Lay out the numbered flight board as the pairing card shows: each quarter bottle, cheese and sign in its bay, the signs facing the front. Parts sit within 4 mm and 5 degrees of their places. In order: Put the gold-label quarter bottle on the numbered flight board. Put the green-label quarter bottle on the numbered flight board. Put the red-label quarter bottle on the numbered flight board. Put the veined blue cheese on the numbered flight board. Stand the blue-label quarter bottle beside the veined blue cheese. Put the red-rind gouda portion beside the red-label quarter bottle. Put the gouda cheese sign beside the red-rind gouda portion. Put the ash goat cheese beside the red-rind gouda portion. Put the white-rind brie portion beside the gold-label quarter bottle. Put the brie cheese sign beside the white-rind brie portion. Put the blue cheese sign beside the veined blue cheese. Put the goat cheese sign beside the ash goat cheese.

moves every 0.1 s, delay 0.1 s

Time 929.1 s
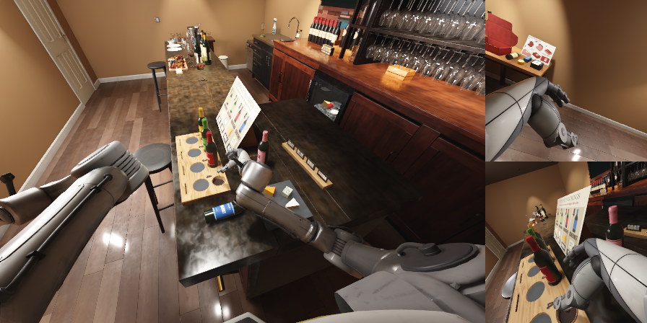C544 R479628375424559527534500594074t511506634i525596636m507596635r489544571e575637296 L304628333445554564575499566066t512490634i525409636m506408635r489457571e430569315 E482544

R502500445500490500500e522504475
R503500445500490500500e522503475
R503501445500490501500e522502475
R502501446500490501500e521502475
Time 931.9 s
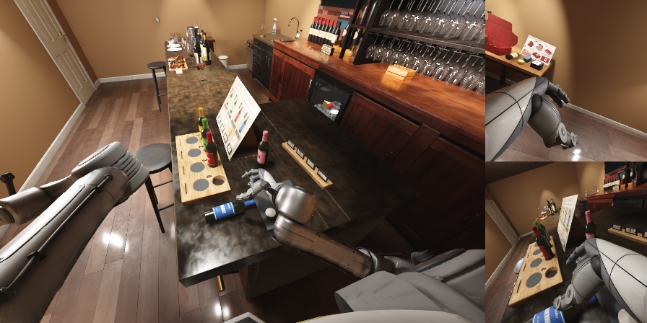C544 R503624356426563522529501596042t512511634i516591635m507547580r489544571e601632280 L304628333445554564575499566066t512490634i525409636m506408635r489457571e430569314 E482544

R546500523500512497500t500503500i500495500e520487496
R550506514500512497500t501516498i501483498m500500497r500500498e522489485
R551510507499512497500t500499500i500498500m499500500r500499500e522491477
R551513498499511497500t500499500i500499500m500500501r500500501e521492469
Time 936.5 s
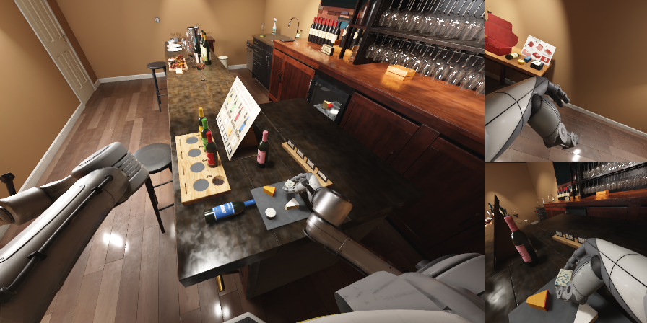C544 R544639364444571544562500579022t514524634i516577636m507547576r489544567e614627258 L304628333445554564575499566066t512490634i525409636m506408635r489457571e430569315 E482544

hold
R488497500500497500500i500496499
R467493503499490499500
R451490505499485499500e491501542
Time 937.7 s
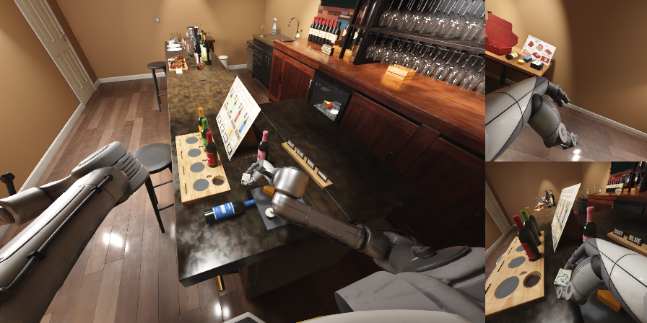C544 R496634369434574510515500599021t514525634i516576635m507547576r489544567e597625299 L304628333445554564575499566066t512490634i525409636m506408635r489457571e430569315 E482544

R444504506500483498500e468492538
R444505506500483499500e466491537
R444507506500483499500e464490535
R444508506500483499500e462488534
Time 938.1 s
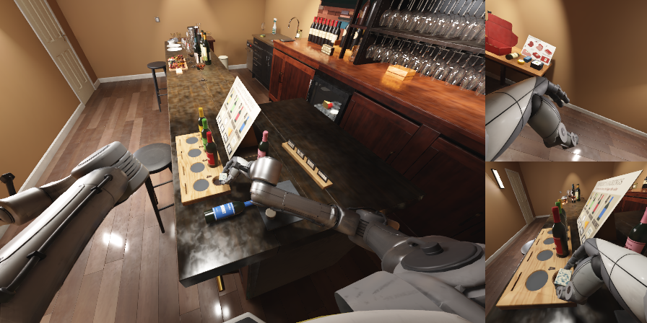C544 R473636371436576494491500600021t514525634i516576635m507547576r489544567e584622314 L304628333445554564575499566066t512490634i525409636m506408635r489457571e430569314 E482544

R444508506501483499500
R456505504501486499500
R478502501
hold
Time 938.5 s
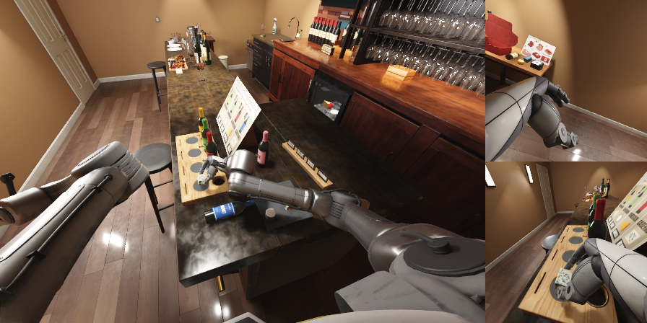C544 R454639373440578481470500595021t514525634i516576635m507547576r489544567e573618323 L304628333445554564575499566066t512490634i525409636m506408635r489457571e430569314 E482544

hold
hold
hold
R499500500
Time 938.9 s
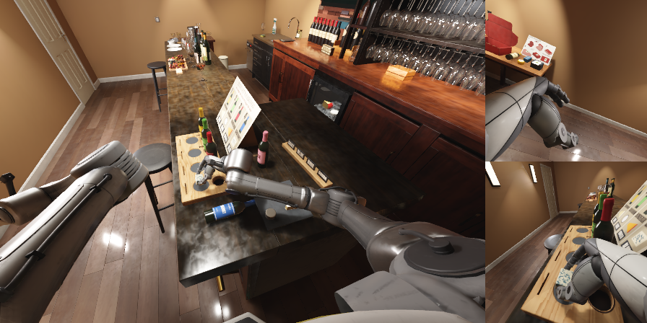C544 R453639373440577481470500595021t514525634i516576635m507547576r489544567e572618323 L304628333445554564575499566066t512490634i525409636m506408635r489457571e430569314 E482544

R500500501
R500500500
hold
hold
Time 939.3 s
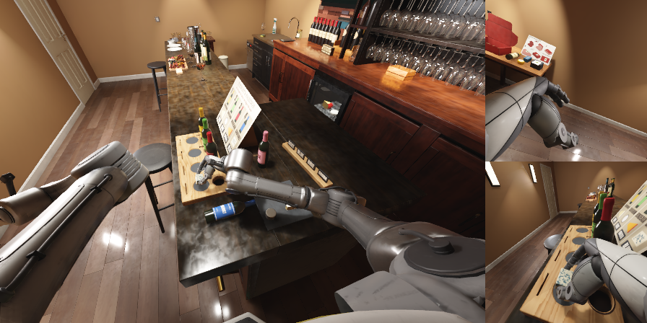C544 R453640373440577481470500595021t514525634i516576635m507547576r489544567e572618323 L304628333445554564575499566066t512490634i525409636m506408635r489457571e430569314 E482544

hold
hold
R500502498502500493500
R499504497505500486500
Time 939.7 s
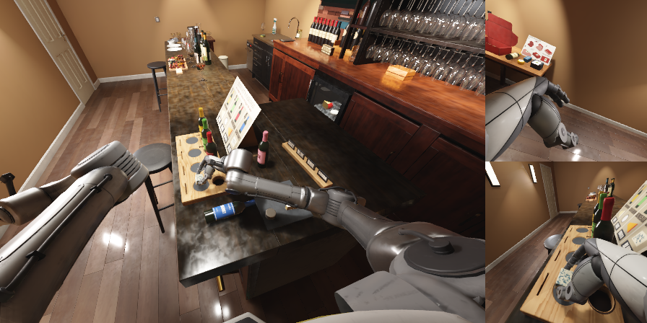C544 R453640373442579482470500595021t514525634i516576635m507547576r489544567e571618324 L304628333445554564575499566066t512490634i525409636m506408635r489457571e430569314 E482544

R497504497506500482500
R497505497506500483500
R499507498504500489500
R501510499
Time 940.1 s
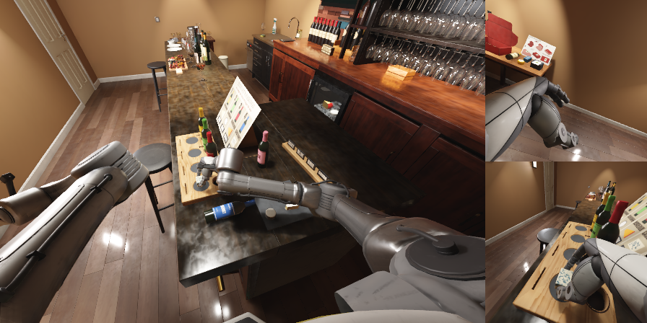C544 R453643373459591488470499595021t514525634i516576635m507547576r489544567e566614328 L304628333445554564575499566066t512490634i525409636m506408635r489457571e430569314 E482544

R501508499500500499500
R501504499
Rt500501500i500499500m500500501r500499501
Rt499497500i500503500m500500502r500499503
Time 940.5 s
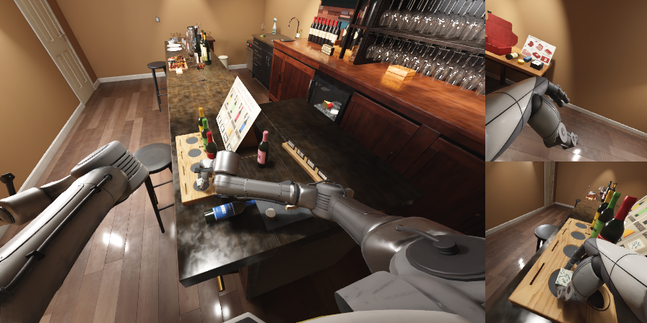C544 R453646373461591488470500595021t514525634i516576635m507547576r489544567e565615327 L304628333445554564575499566066t512490634i525409636m506408635r489457571e430569314 E482544

Rt499494500i500506500r500499504
Rt499494500i500506500m500500502
Ri500504500m500500502
Rt500499500m500500502
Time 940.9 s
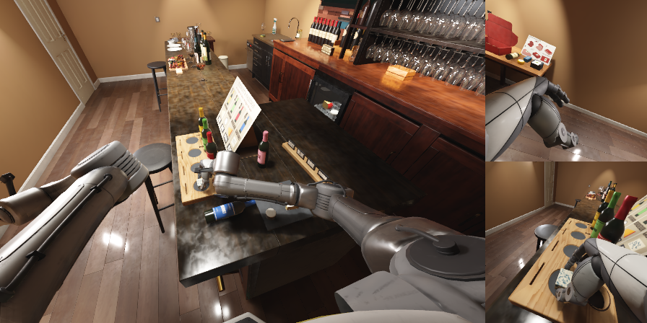C544 R453646373461591488470500595031t513518634i516583635m507547580r489543571e565615327 L304628333445554564575499566066t512490634i525409636m506408635r489457571e430569314 E482544

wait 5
R501499498
hold
hold
hold
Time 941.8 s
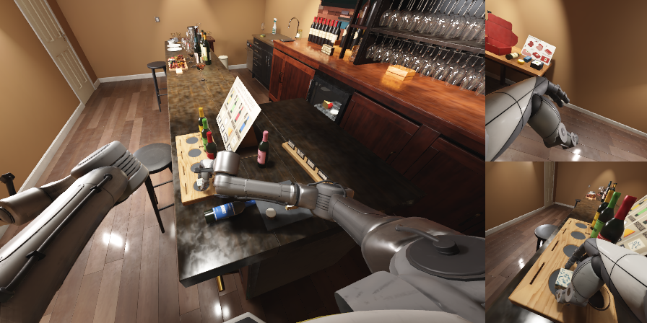C544 R453646372461591488470500595030t513519634i516583635m507547580r489543571e565615327 L304628333445554564575499566066t512490634i525409636m506408635r489457571e430569314 E482544

R503492500 Lt499504500i500496500m500496500
R507484502e506489508 L499500494500499500500t499505500i500495500m500495500
R515473504 L496507477502495498500
R523466505500501501500 L492516460504489496500
R534469505499508505500 L489518449505486495500e492527492
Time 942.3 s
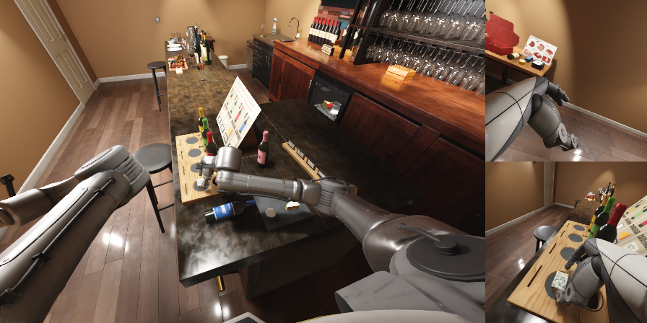C544 R459637374461591489471499596030t513519634i516583635m507547580r489543571e570610330 L302632325441553561570495571075t511495634i525404636m506404635r489457571e428572313 E482544

R543479504498516509500 L491521447504485495500e493529491
R550485504498521512500 L490515445505484496500e491526491
R551486504498523513500 L491515445505484497500
R550486504499523513500 L492512445505484498500
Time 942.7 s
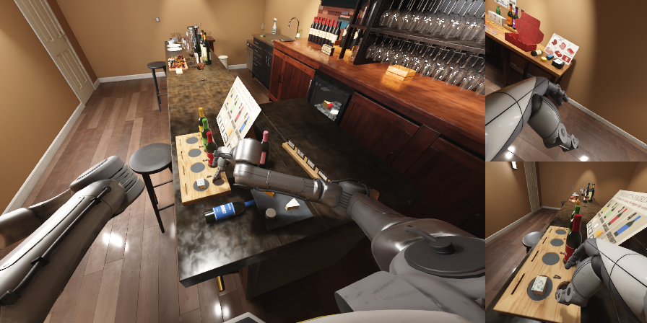C544 R474629377448585497492499600030t513519634i516583635m507547580r489543571e585615321 L298639307434554552555487583075t511495634i525404636m506403635r489457571e425580311 E482544

R549486503501523512500e527515468 L492510444505484498500
R549486503502523512500e524514467 L492508444506484499500
R548486503503523512500e519516466 L492506444506483500500
R548487502504523512500e514518465 L493504444506483501500
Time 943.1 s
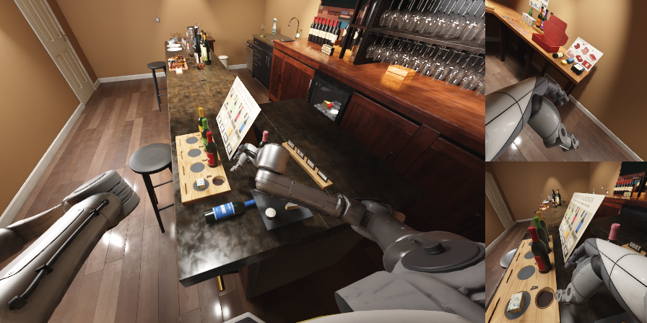C544 R494623379435574517524500597030t513519634i516583635m507547580r489543571e595621307 L294643285424551540534479591075t511495634i525404636m506403635r489457571e419587307 E482544

R548487502505523512500e510518465 L494500444507483502500
R548486502506523512500e506518466 L494496445508483503500
R544487502506521511500e502516470 L494494445508484504500
R528492501504514506500 L494490446508484505500
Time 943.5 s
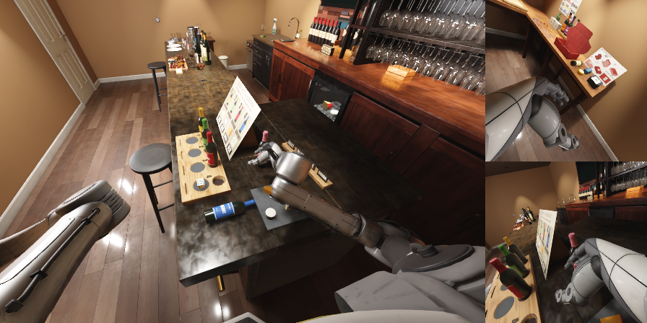C544 R513616382433561542553500585030t513519634i516583635m507547580r489543571e599627294 L291643262415545526513470594075t511495634i525404636m506403635r489457571e412589304 E482544

R511498500 L494486446508484506500e478498493
R502501500501502500500 L493482448509485508500
L492477451509486509500e477494493
L491470454509488511500e484504491
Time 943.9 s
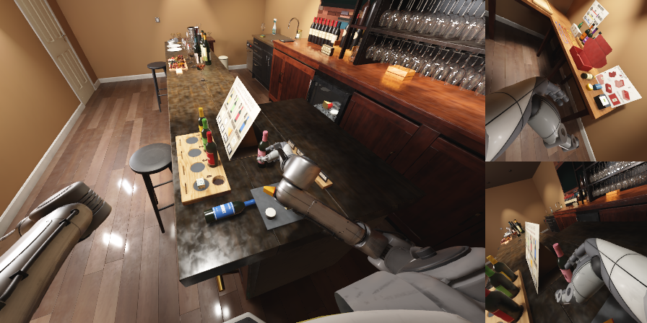C544 R518615383435558549560500580030t513519634i516583635m507547580r489543571e599628292 L288637241407534512496458591075t511495634i525404636m506403635r489457571e402586302 E482544

L491464458509491512500e486506490
L491458466509494513500e488504492
R501499499 L490453474509497514500e490504493
L490450485508500514500e495508494
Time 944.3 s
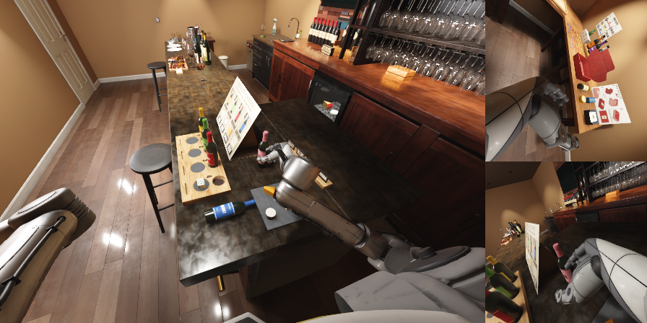C544 R518616383435558550560499580030t513519634i516583635m507547580r489543571e599629292 L283621225401516504494446584075t511495634i525404636m506403635r489457571e397589298 E482544

L490448496506504513500e499511494
L492448508503508512500e505514495
L495450517501511511500e507516494
L498454526499514509500
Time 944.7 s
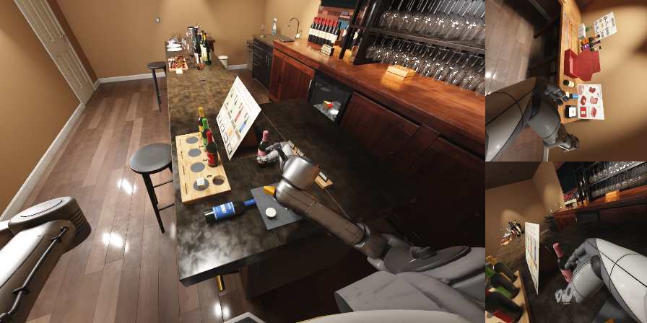C544 R518615383435558550560499580030t513519634i516583635m507547580r489543571e599628292 L279600226401498511510440580075t511495634i525404636m506403635r489457571e398595296 E482544

L501458532497515508500
L505464538494517507500
L508470542492518506500
L512476544491518504500
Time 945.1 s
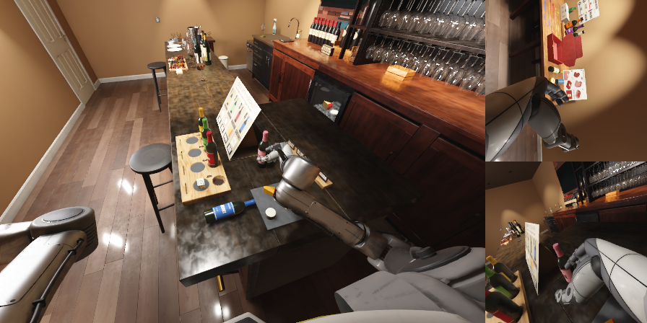C544 R518615383435558550560499580030t513519634i516583635m507547580r489543571e599629292 L279583241406489533533447578075t511495634i525404636m506403635r489457571e403602294 E482544

L515482545490518503500
L518488547488519503500e519526489
L521494546487520503500
L524500545486519502500
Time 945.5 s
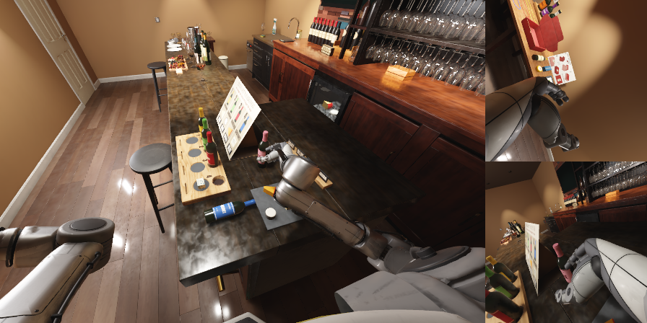C544 R518615383435558550560499580030t513519634i516583635m507547580r489543571e599628292 L287576264420493560557462573075t511495634i525404636m506403635r489457571e410610290 E482544

L526505544485519501500
L528510542484519500500
L530515538483519500500
L532520534483518500500e519525479
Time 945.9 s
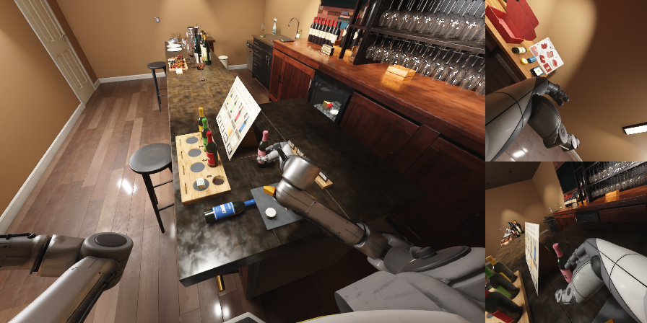C544 R518615383435558550560499580030t513519634i516583635m507547580r489543571e599628292 L298579281436506576573476564075t511495634i525404636m506403635r489457571e418619285 E482544

L534523530482518500500e515533465
L534527526482518499500e509540449
L535531522481518499500e504541441
L535534517481518499500e506532449
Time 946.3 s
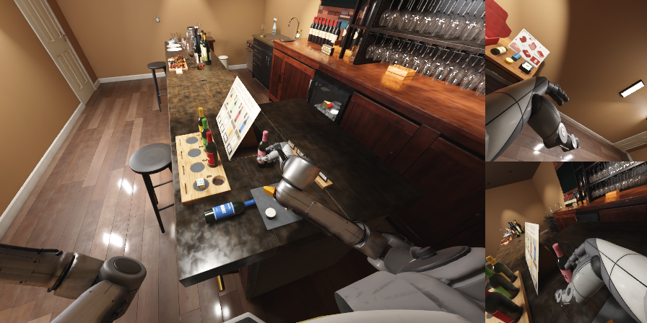C544 R518616383435558550560500580030t513519634i516583635m507547580r489543571e599629292 L312590294456527586587489548075t511495634i525404636m506403635r489457571e423634268 E482544

L536536512481518499500e505526453
L536537507480517499500e499525443
L533536503481516499500e492523434
L521524499488510499500e491513453
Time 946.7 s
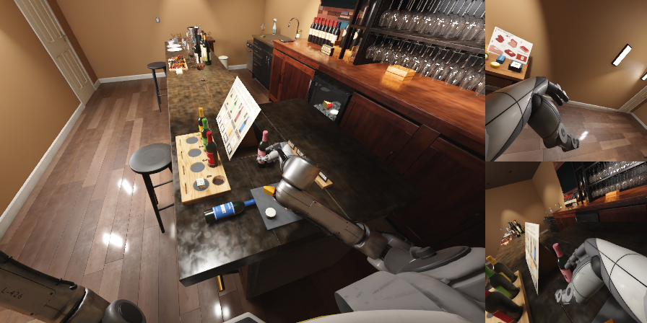C544 R518615383435558549560500580030t513519634i516583635m507547580r489543571e599628292 L328605300476551582596499528075t511495634i525404636m506403635r489457571e424644246 E482544

L508510497495505499500
L500501497
hold
hold
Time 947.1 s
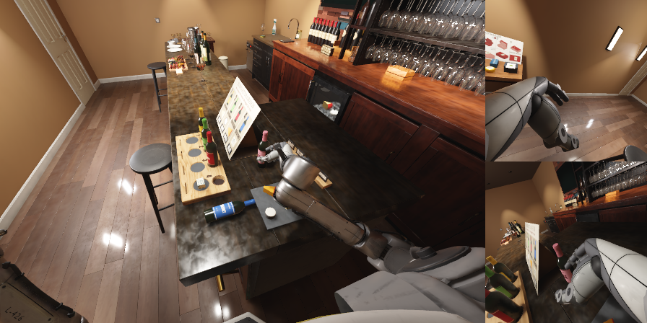C544 R518615383435558550560499580030t513519634i516583635m507547580r489543571e599629292 L332610300482557580598500521075t511495634i525404636m506403635r489457571e422645241 E482544

hold
B499497500
B494489500
B488476500
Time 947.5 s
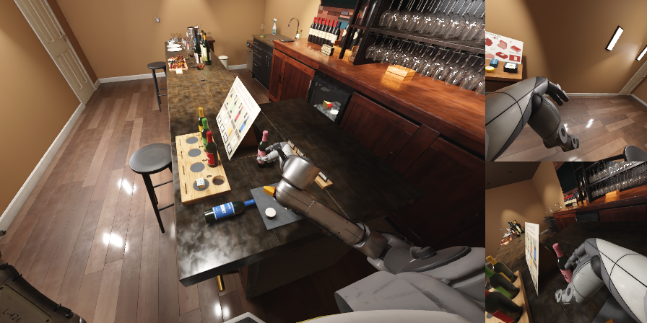C544 R518615383435558550560499580030t513519634i516583635m507547580r489543571e601629292 L332610299483558580598500521075t511495634i525404636m506403635r489457571e424645240 E482544

B482464499
B477453499
R507499499500500501500 B473446499
R502499499 B471442499
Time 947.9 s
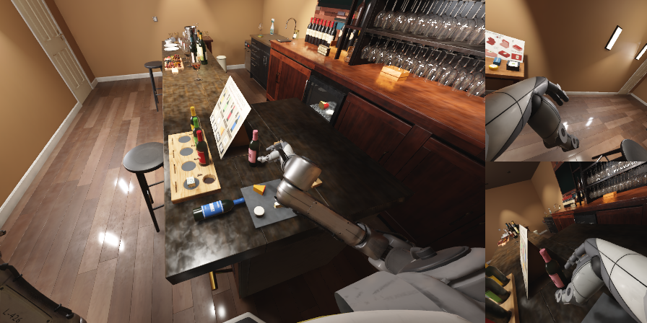C544 R519615383435558550560499580030t513519634i516583635m507547580r489543571e604628291 L333610299483558580598500521075t511495634i525404636m506403635r489457571e427645240 E482544

B471442498
B472444498
B475449499
B480457499
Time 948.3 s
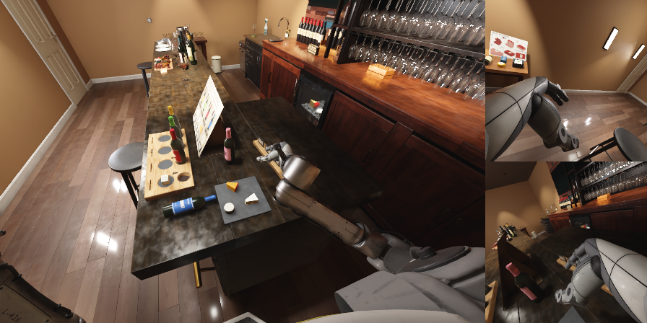C544 R518615383435557550560500580030t513519634i516583635m507547580r489543571e601629292 L332610299482558580598500521075t511495634i525404636m506403635r489457571e424645240 E482544

B485469499
B491481500
hold
hold
